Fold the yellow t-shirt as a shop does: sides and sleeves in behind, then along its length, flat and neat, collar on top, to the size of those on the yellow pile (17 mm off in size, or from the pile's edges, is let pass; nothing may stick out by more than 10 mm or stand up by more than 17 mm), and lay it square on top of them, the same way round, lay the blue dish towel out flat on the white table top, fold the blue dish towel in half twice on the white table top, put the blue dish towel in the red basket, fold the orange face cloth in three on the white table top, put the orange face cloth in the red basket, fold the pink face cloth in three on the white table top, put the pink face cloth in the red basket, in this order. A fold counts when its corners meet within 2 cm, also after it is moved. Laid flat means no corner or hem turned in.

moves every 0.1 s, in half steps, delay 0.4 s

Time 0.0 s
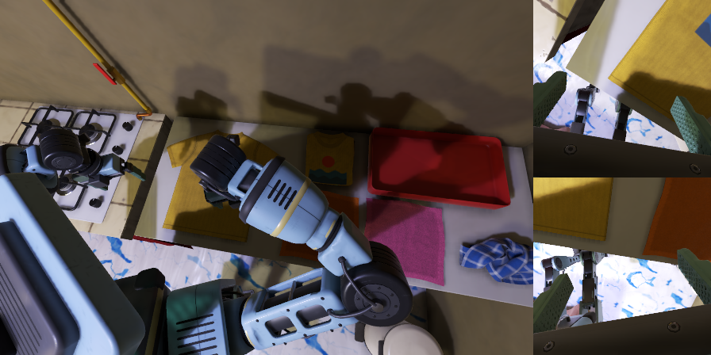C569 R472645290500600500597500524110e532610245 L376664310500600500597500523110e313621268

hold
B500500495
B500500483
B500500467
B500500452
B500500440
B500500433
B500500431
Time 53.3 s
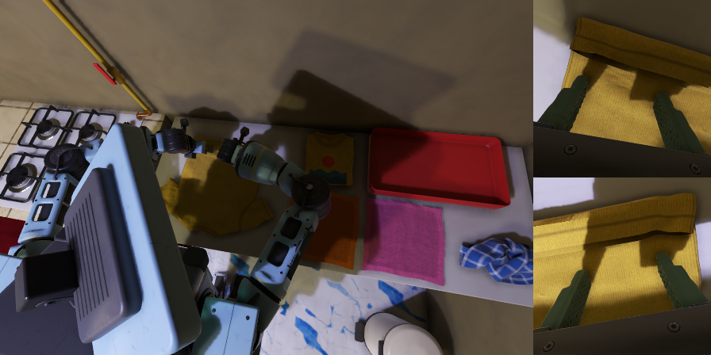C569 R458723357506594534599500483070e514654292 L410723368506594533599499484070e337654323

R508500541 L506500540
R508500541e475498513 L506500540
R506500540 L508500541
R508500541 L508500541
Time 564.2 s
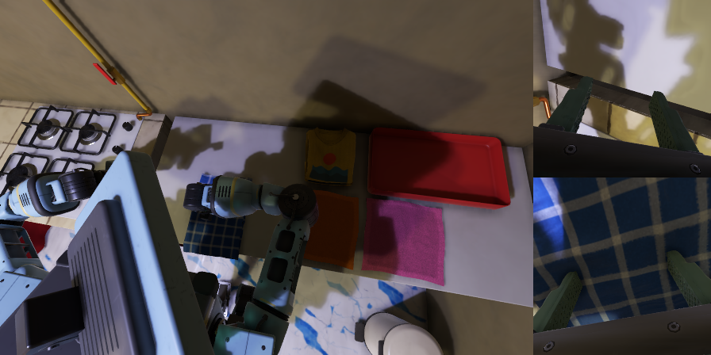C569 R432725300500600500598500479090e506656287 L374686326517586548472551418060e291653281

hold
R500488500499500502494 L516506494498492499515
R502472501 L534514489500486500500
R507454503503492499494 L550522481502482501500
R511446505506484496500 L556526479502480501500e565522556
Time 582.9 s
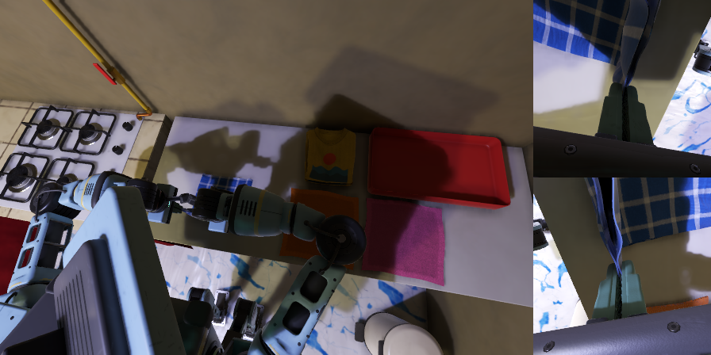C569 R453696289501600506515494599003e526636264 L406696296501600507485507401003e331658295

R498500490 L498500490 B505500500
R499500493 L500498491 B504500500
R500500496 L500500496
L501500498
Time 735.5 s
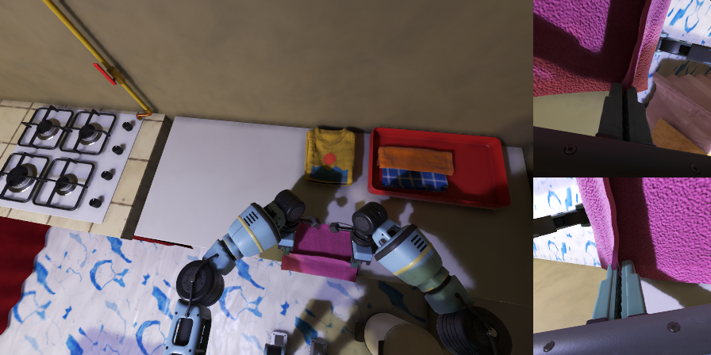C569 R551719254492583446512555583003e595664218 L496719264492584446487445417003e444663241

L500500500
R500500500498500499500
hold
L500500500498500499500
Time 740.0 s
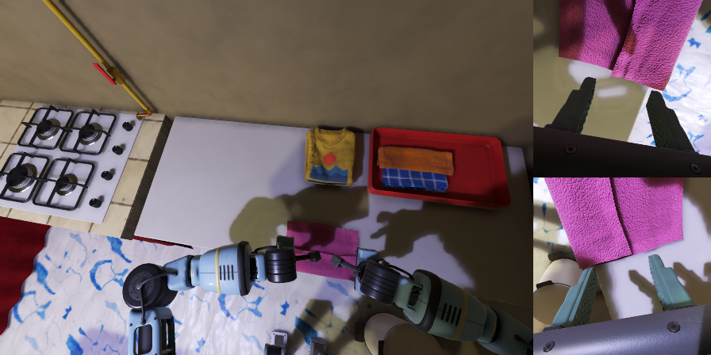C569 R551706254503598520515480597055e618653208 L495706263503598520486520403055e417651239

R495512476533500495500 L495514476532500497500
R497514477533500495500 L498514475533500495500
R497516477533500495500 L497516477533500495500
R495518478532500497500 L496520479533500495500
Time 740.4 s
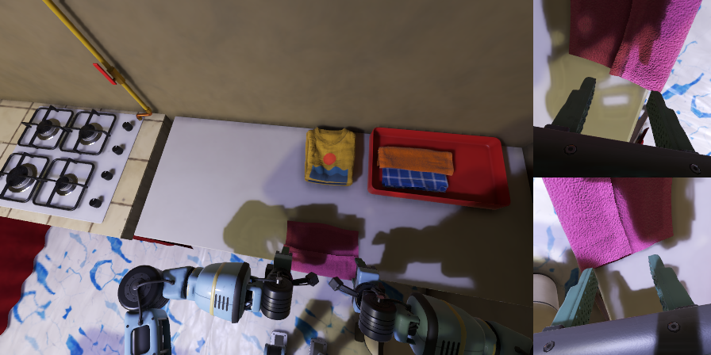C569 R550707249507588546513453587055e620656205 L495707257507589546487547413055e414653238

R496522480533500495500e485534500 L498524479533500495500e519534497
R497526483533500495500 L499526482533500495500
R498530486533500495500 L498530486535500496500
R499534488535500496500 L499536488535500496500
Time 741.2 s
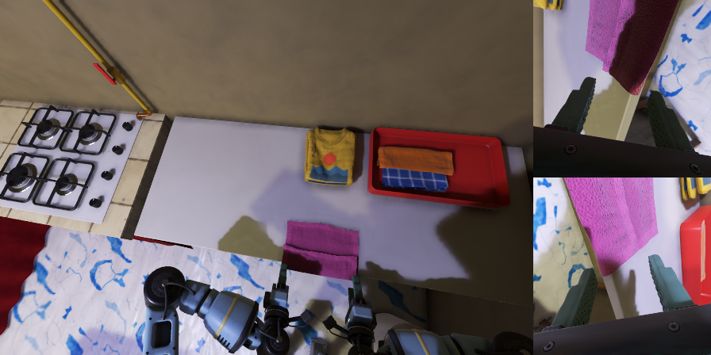C569 R548715240512558580509419558055e616671203 L493715249512558580492581442055e419668236

R502510505e500516489 L500510504510500498500e498520490
R501502503503500499500
hold
hold
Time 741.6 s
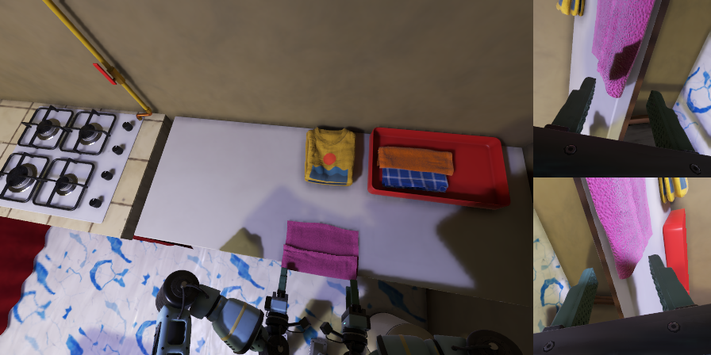C569 R548723240514535593505406534055e612680201 L493723248514535593495594466055e423677233

R502500505500500500483 L501500507499500502483
R503498512e509502491 L502498514e489504495
R504496521e512504488 L504496521e484506493
R505496524e511500490 L503496523e487504494
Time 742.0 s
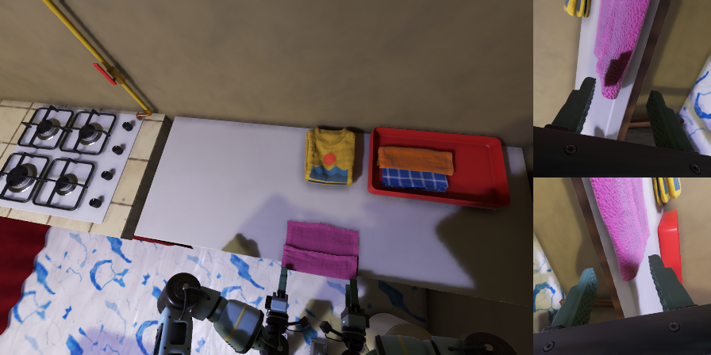C569 R549724240514531594505405530055e612683199 L493724249514531594496595470055e423680232

R504496520e508496497 L504496521
R504498515 L502498514
L501498507
hold
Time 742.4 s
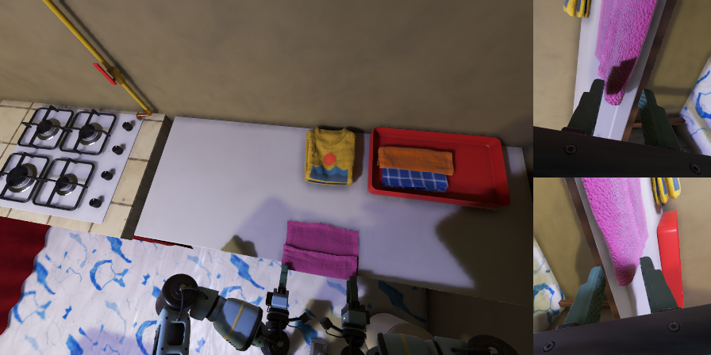C569 R549724244514531594505405530038e614683198 L494724252514531594495595469038e421680231

L500500500
hold
hold
hold
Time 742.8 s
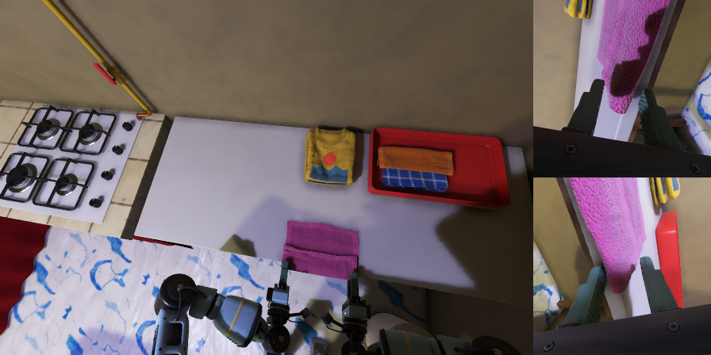C569 R550724246514531594505405530038e615682198 L494723255514531594495595469038e420680231

R500498500500500500494 L500498500500500500494
hold
R500496500500500500494 L500498500500500500494
L500498500
R500498500500500500494 L500496500500500500494
R500498500
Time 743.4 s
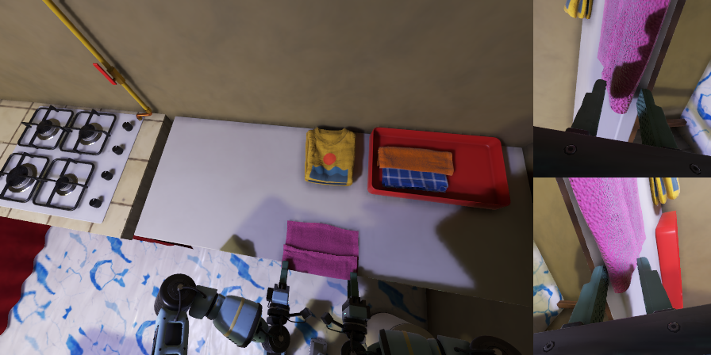C569 R550723246514531594505405530032e615682198 L494723255514531594495595469032e420680231

R500498500500500500494 L500498500501500498494
hold
R500500500500500500495 L500500500500500500494
hold
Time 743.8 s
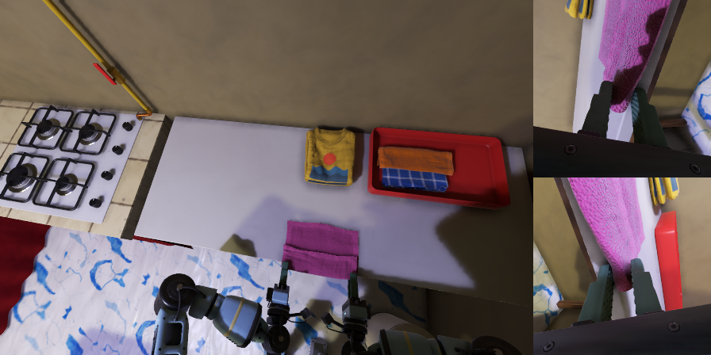C569 R550723246514531594505405530020e615682198 L494723255514531594495595469022e420680231

R500500500500500500497 L500500500500500500497
hold
R500500500500500500497 L500500500500500500497
hold
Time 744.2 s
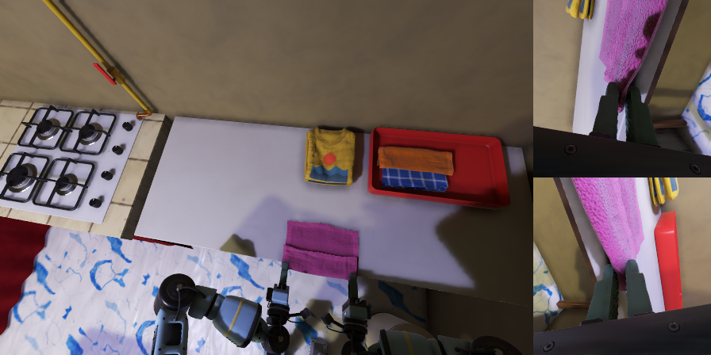C569 R550723246514531594505405530010e615682198 L494723255514531594495595470009e420680231

hold
L500500500500500500504
hold
R500500500500500500504
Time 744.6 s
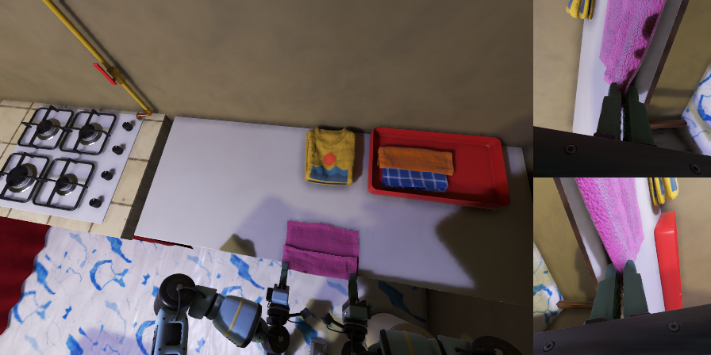C569 R550723246514531594505405530005e615682198 L494722255515531594495595470005e420680231

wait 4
R500496500493500501500 L500498500493500501500
R500492500484500502500 L500494500483500503500
R501488503477500503500 L499488502476500505500
R501486503472500505500 L500486500472500505500
R502486501468500503500 L499484502470498504500
R500484500468500503500 L500484500470498504500e491468511
R500484500470500504500 L500484500469500506500
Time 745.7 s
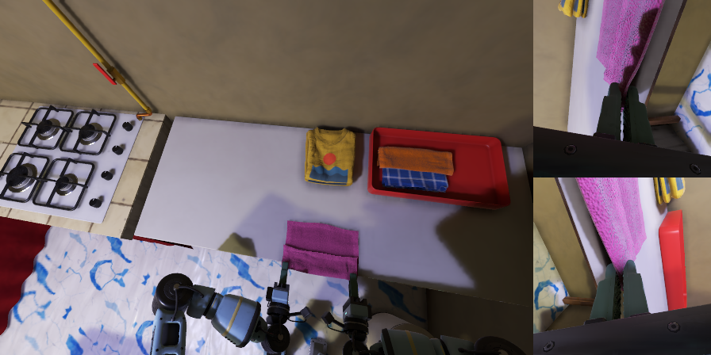C569 R550722246514536592505407535005e616681198 L494722255514536592494593464005e419678231

R500484500469500506500e510464511 L500484500467500505500
R500486500467500505500 L499484502467500505500
R500484500468500503500 L500484500468500503500
R502484501470500504500 L500484500470500504500
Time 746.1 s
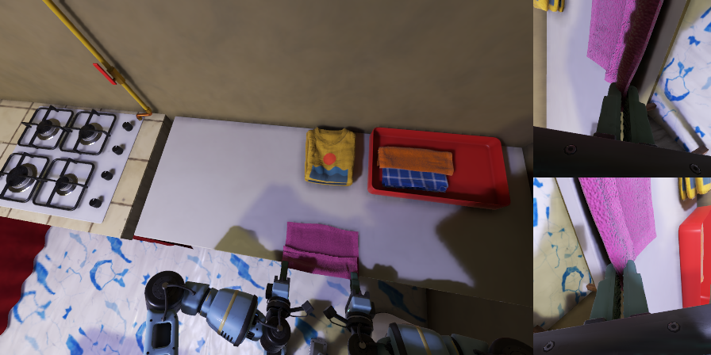C569 R550718246513558581508418557005e618675199 L494718255512557581491582443005e416673233

R502486501470500504500 L500484500469500506500
R500488500467500505500 L500486500469500506500
R500486500467500505500 L500486500467500505500
R500486500470500504500 L499486502467498505500e501474507
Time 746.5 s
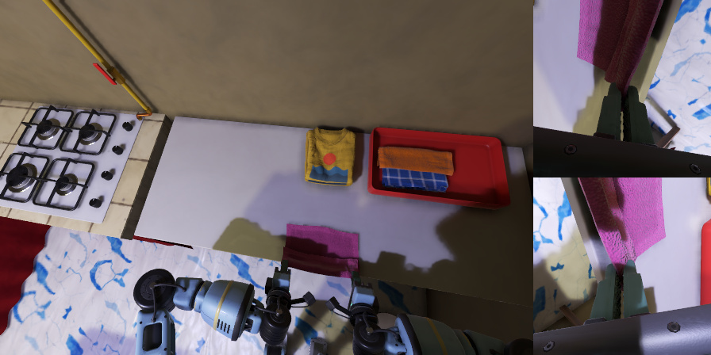C569 R550715246511573567511432572005e620668201 L494715255510573567489568427005e414666235

R501488498470500504500 L500488500470498504500e501476507
R501490498468500503500 L500488500470500504500
R500488500468500503500 L498488499467500505500
R500488500470500504500 L500486500469500506500
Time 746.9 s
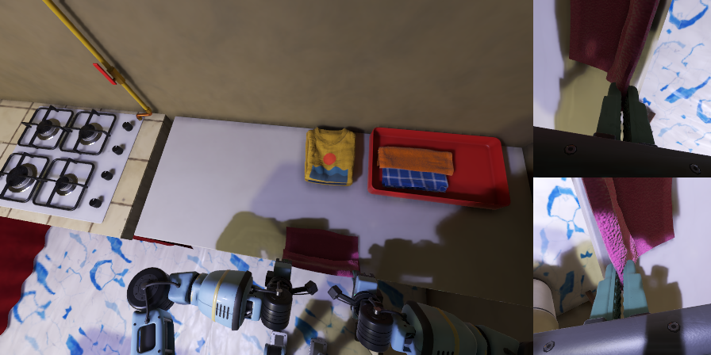C569 R550711246507588546513453587005e621663203 L494711255507589546486546412005e414662236

R502488501470500504500 L500488500470500504500
R502490501476500505500e494486508 L501490498476500505500
R498492499483500503500 L500492500484500502500
L500498500491500500500
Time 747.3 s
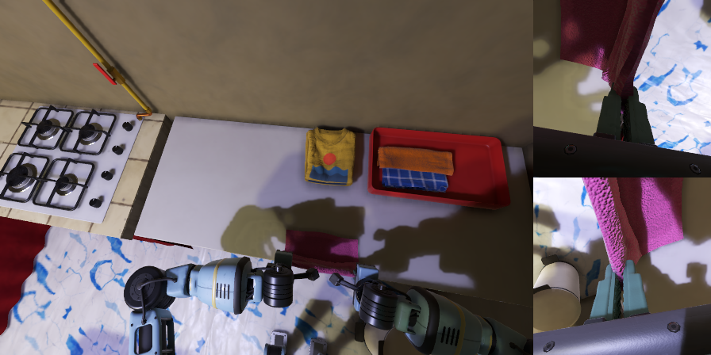C569 R550709246504597524514475596005e619659205 L494708255504597524486525404005e415657237

L498500499
hold
hold
hold
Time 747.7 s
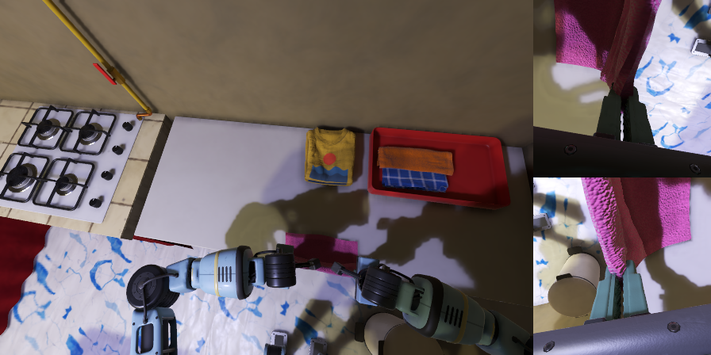C569 R550707246501600509515491598005e618657207 L495707255502600509485509402005e418656238

L500500500
R502500501496500500500 L500500500497500501500
R501500503491500500500 L501500503492500503500
R501500507486500502500 L501500507486500502500
R502502510481500503500 L501500507481500503500
R502502510477500503500 L500500509477500503500
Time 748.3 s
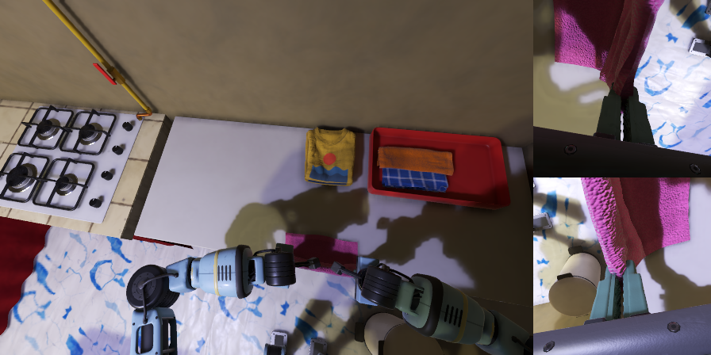C569 R550707246501600509515491598005e618657207 L494707255502600508485509401005e417656238

R500500509477500503500 L500500509476500505500
R501500512477500503500 L500500509477500503500
R501500512477500503500 L502500510479500504500
R501500513477500503500 L501500512479500504500
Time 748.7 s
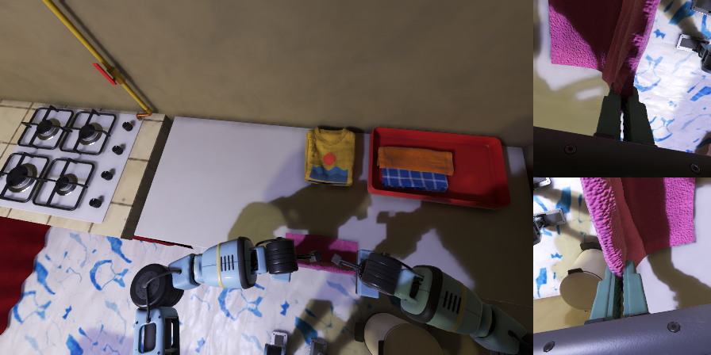C569 R550707248499600497515503599005e616657208 L495707256500600497485497401005e420656239

R502500514477500503500 L502502514476500505500
R503502517479500504500 L502504516476500505500
R503506519479500504500e469494519 L502504516479500504500
R502510521479500502500e463486523 L503508519479500504500
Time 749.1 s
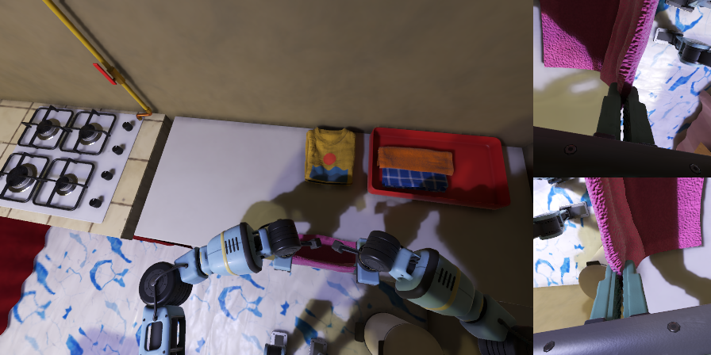C569 R550707250497598480515521597005e611658211 L495706258497598480485480403005e424657240

R503512523479500502500e462488520 L502512521481500503500e541494506
R505514522482500501500 L502516521483500503500e540488505
R505518522487500501500 L504516521486500502500e540490503
R504520521488500501500 L504518521488500501500
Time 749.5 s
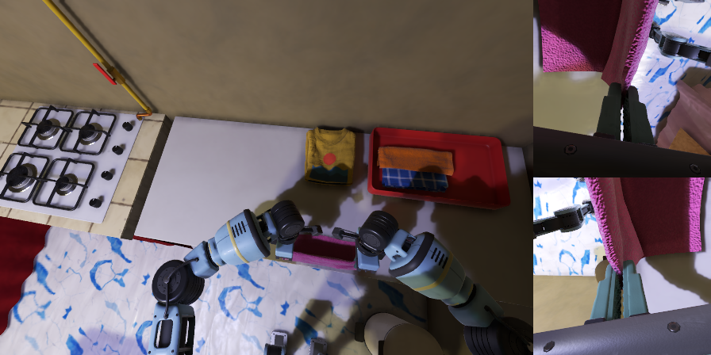C569 R551707254494593464514537592005e605658215 L495707261495593464486464408005e432658241

R504520520488500501500 L502518521490500502500
R503520519491500500500 L501522518490500502500
R503522519493498501500 L503522519493500501500
R503524519493498501500 L503522519495500502500
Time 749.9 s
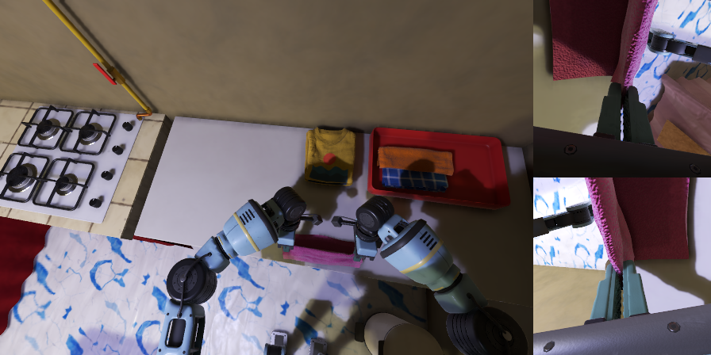C569 R552711259493588453513548587005e597657219 L496711266493588452487452413005e441656242

R504524520 L502524521497500503500
R503522517496500498500 L503522517497500501500
R502516514 L501516512497500501500
R501510507498500499500 L499508506
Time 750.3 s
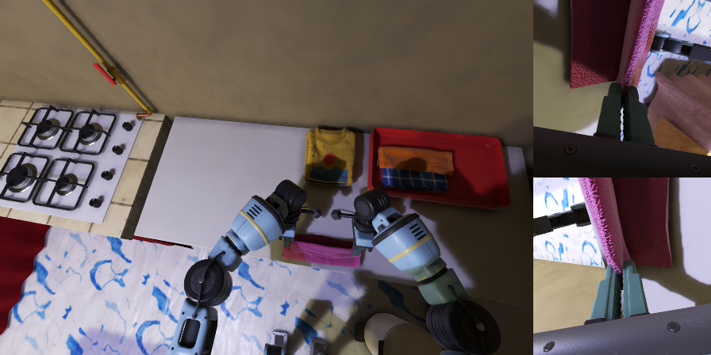C569 R552714263492585448512553584005e588659222 L497715270493585447487447416005e450658241

hold
hold
L500500500
hold
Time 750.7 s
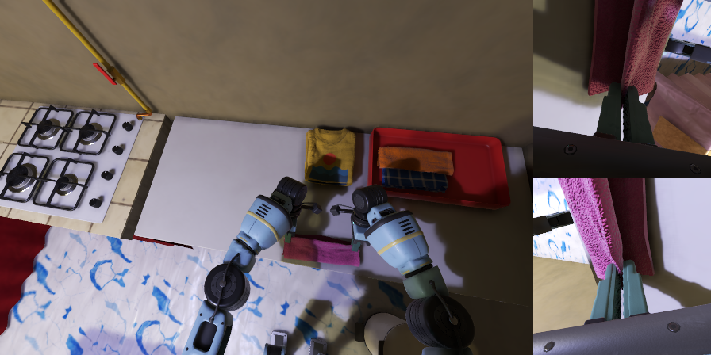C569 R553719267492583445512556582005e577660224 L497719273492583445488444418005e462659239

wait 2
R499502502502500501500 L498502504
L499504506503500499500
R502502501
hold
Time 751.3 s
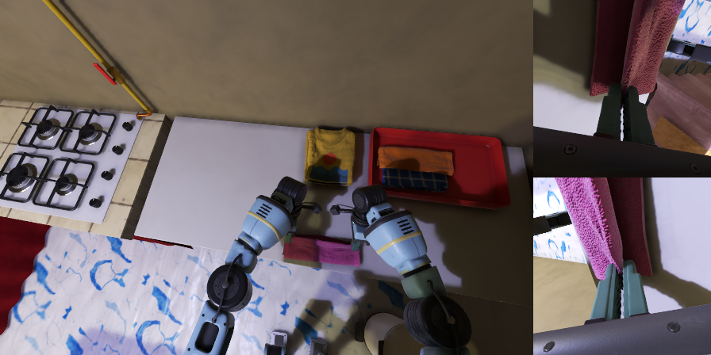C569 R553720267492583445513556582005e576660224 L497719274492583445488444418005e464659238

hold
R501500498501500498517 L500500500500500500517
hold
R500500500500500500500
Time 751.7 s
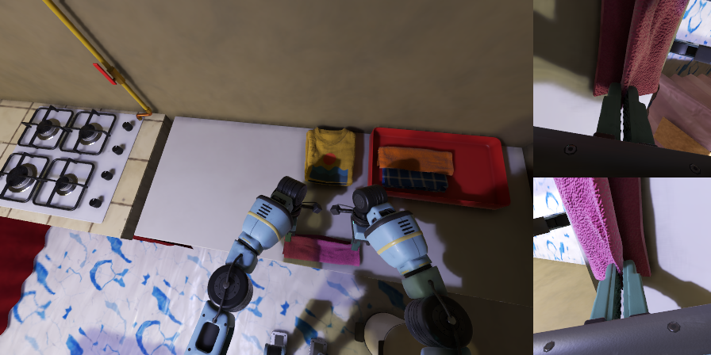C569 R553720267491584446512555583005e577660224 L497720274492584446487446417005e464659238

hold
hold
hold
hold
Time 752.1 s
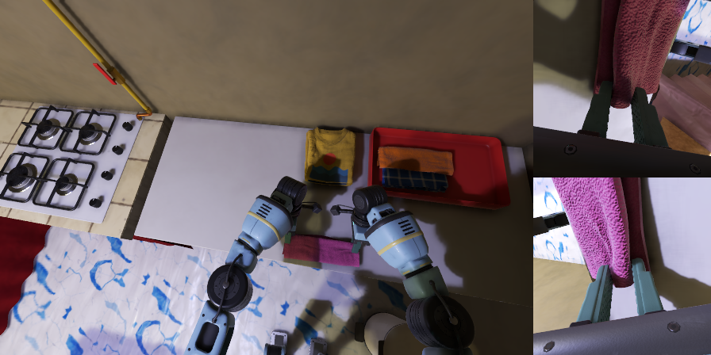C569 R553720267492584446513554583022e577660223 L497720274492584446487446417022e464659238

hold
R500494504504500500500 L500494504503500499500
R502486510507500499500 L500486509507500499500
R505478513512500499500 L502478514512500499500
R502474514516500498500 L502474514516500498500
R502472514521500496500 L502470514521500498500
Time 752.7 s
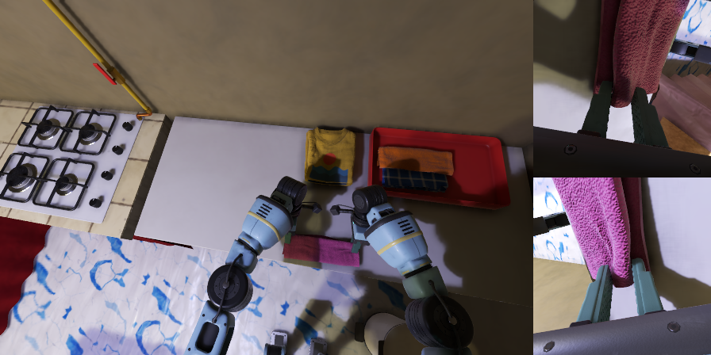C569 R553720267492584446513554583022e577660224 L497720274492584446487446417022e464659238

R501470512526500496500 L501470512524500495500
R501470507528500497500e561474486 L501470507527500494500
R501470503525500498500 L500472504526500496500
R501476503521500498500 L502478501521500496500e456478504
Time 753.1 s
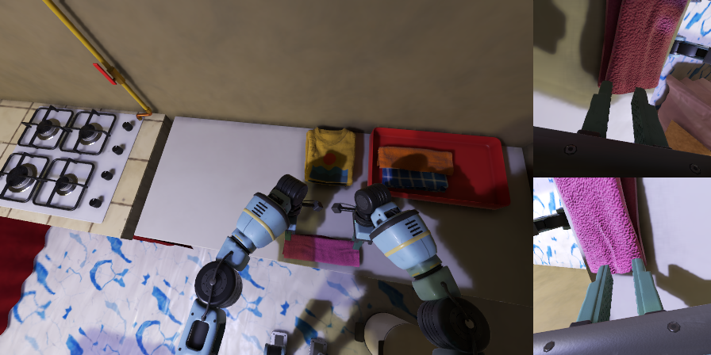C569 R553716269493588453513547587022e583658223 L498716277493588453487453413022e457657240

R501486503514500498500 L502484501514500498500
R499492502507500499500 L500490500507500499500
hold
R500500500
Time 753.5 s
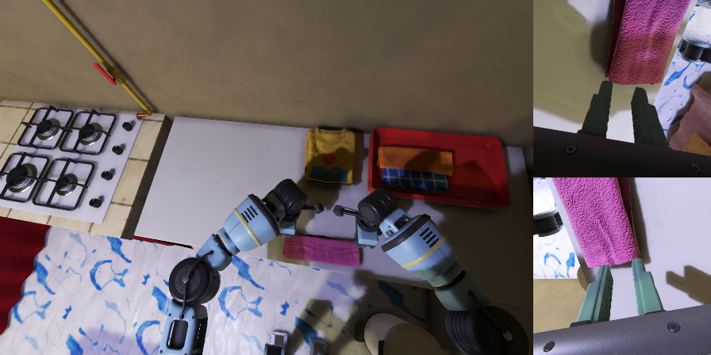C569 R554709271496596473514527595022e594653221 L498709279496596473486473405022e444653242

hold
R500500500502500501538 L500500500501500498538
R496496498507500499500 L503496499507500499500
R494492499514500498500 L505492498514500498500
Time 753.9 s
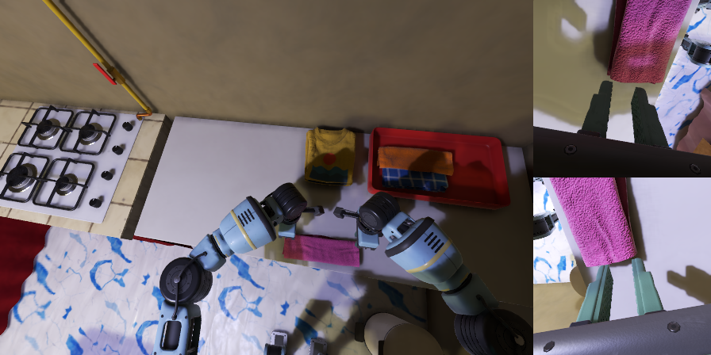C569 R554707271497597478515522596022e598651220 L498707279497597478486478404022e440650243

R490486498523500497500 L511488496523500497500
R486484496528500495500 L511484496528500495500
R485482495530500496500 L513482495530500496500
R486482496532500497500 L511482496530500496500
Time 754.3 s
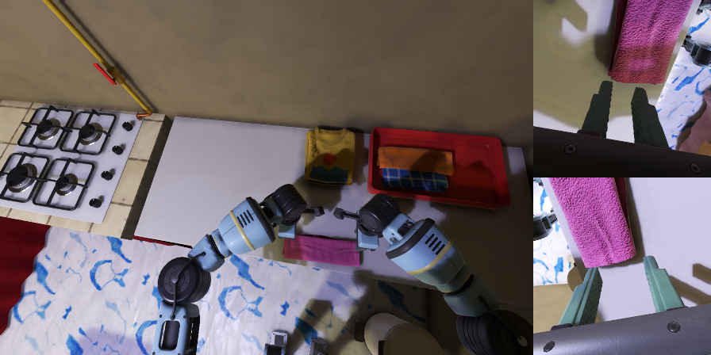C569 R553707271497598480515520597045e599651219 L498707279497598480485480403022e439650243

R489482495532500497500 L511484496531500494500
R489484495530500496500e523484488 L509486495533500495500
R490490498531500494500 L507490494532500497500
R493492497531500494500 L506492496530500496500e477488496
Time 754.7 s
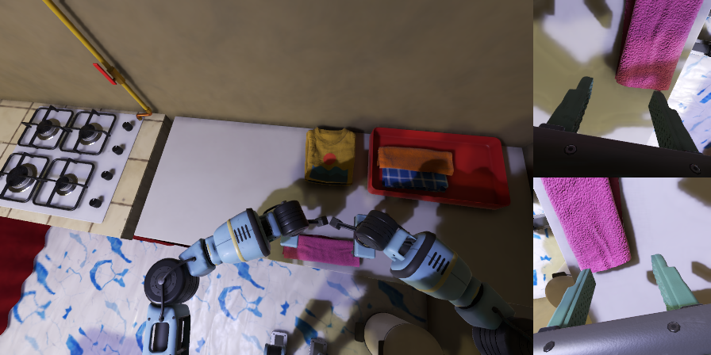C569 R550703271500600502515498599060e605649217 L501703278500600502485502401060e432648243

R497496497530500496500 L503496497531500494500e477490496
R496496498532500497500 L502496496531502494500
R499498497532500497500 L500498496530502496500
R497498497530498496500 L499500497530500496500
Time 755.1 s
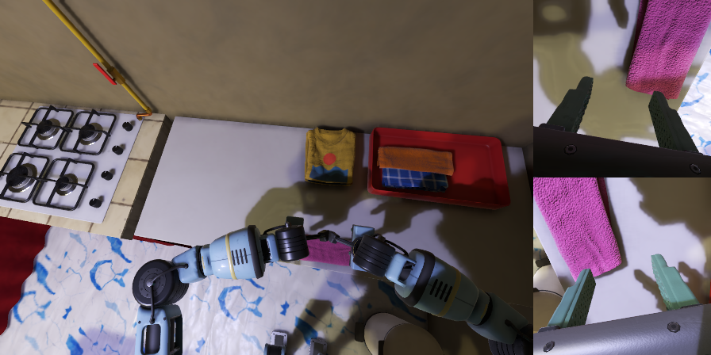C569 R548701270505596526514474595060e610647214 L503700276503596526486526405060e427646242

R499500497524500495500 L501500498524500495500
R499500497516500498500 L501500498516500498500
R500500500507500499500
R502500501503500499500 L500500500503500499500
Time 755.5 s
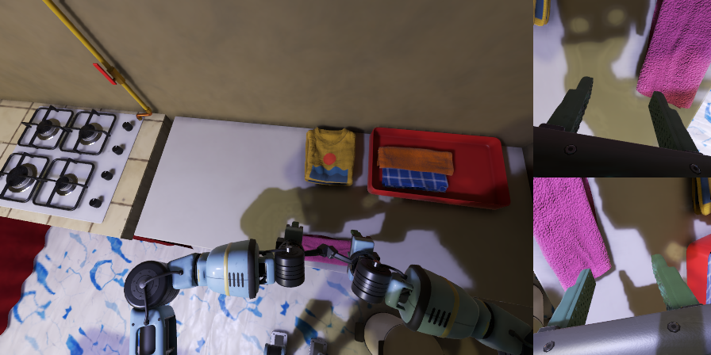C569 R548700269507587548513451586060e613648212 L503700276507588548487548413060e423645241

hold
hold
hold
hold
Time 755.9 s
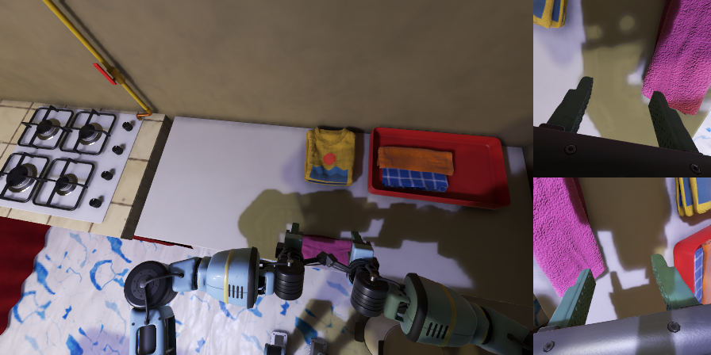C569 R548700269509582557512443581060e615649211 L503700275508582557487557419060e422646241

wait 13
R499510502 L500508500
R500520504 L501518503
R500530509 L500530504
R503534512 L500536504
R501538512e496512500 L500540504
R501538512 L500540504
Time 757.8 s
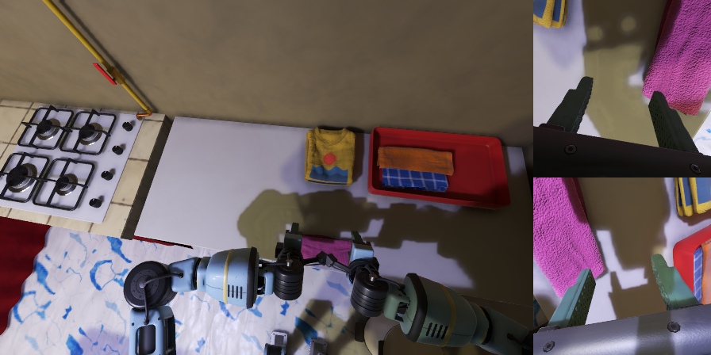C569 R548700269509582557512442581060e614649211 L503700276509582557488557419060e422646241

R500540509 L500540504
R502540505 L501540503
R501530503 L502530501
R500520500 L500520500
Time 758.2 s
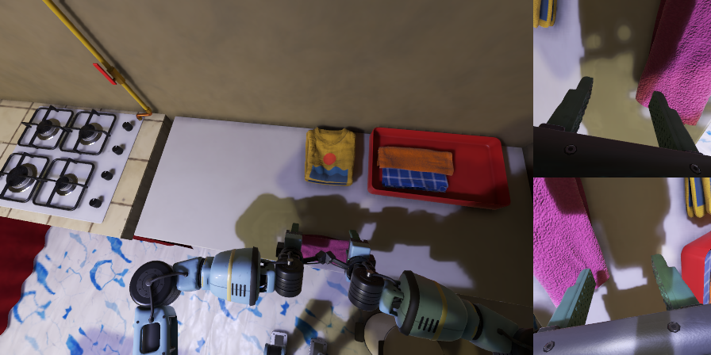C569 R548707271509582557512443581060e613653211 L503706276509582557488557419060e422650241

R500510500 L500510500
hold
hold
hold
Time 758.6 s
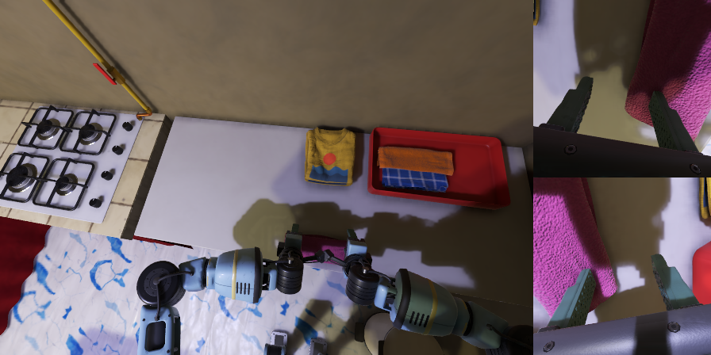C569 R548715273509582557512442581060e612657211 L503715277509582557488557419060e423655240

R500502500
hold
R499502502 L500502500
R499502502
L499502502
R501502503
